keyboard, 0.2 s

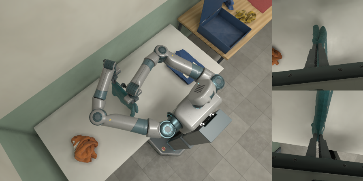R -31 1245 369, -1 100 -2, 74 2 67, 8. L -182 1246 535, -2 100 -2, 74 3 67, 6. Base. Camera 2425, -1 94 35, 100 1 0

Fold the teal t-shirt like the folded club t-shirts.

R> r19 l1 x1 L> r19 i1 l1
